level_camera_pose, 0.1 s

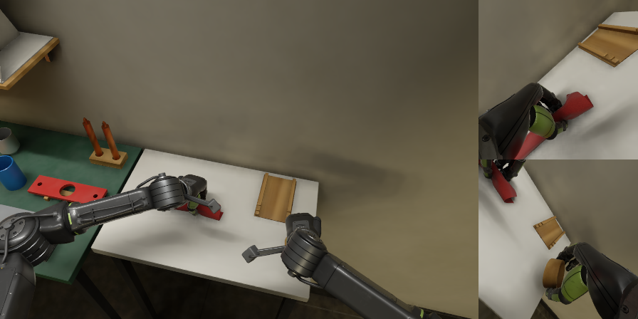R 169 745 372, 26 97 4, 0 -4 100, 56, tips 15 11 124, 21 82 125, 4 82 126, -13 75 121, -27 77 109. L -88 801 512, 0 100 0, -31 1 -95, 15, tips 15 -26 124, 21 -57 125, 4 -56 125, -12 -52 122, -27 -53 110. Base. Camera 1666, 3 76 65, 100 -3 0
R542686343526597504500496600056t500500500i500500500m500500500r500500500l500500500 L478700378500600500469501405015t500500500i500500500m500500500r500500500l500500500 B500500500

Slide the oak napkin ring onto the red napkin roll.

R544686343519598505501495600041t501523497i500486499m501491498 L480700375500600500469500405013t500497500i500500499r500501499
